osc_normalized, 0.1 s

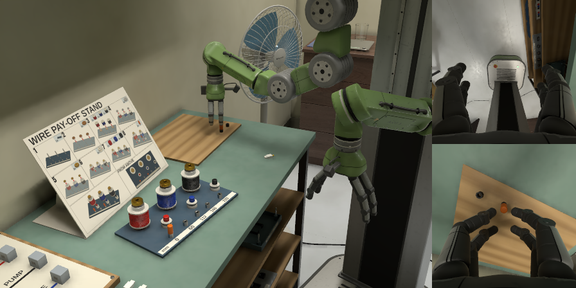R 96 -634 60, 0 0 -100, 75 66 0, 24, tips 19 -20 147, 18 20 147, -18 20 146, -18 -20 146. L 387 35 125, 0 0 -100, 0 -100 0, 126, tips 18 74 147, 18 -74 147, -18 -74 147, -18 74 147. Base. Camera 1255 439 748, -65 -61 -45, -67 74 -3

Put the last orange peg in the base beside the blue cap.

[0.000, -0.002, -0.031, 0.000, 0.000, 0.000, 0.61, 0.000, 0.000, 0.000, 0.000, 0.000, 0.000, 0.000, 0.000, 0.000, 0.000, 0.000, 0.000, 0.000, 0.000, 0.000, 0.000, 0.000, 0.000, -1.00, 0.000, 0.000, 0.000, 0.000, 0.000, 0.000, 0.000, 0.000, 0.000, 0.000, 0.000, 0.000, 0.000, 0.000, 0.000]
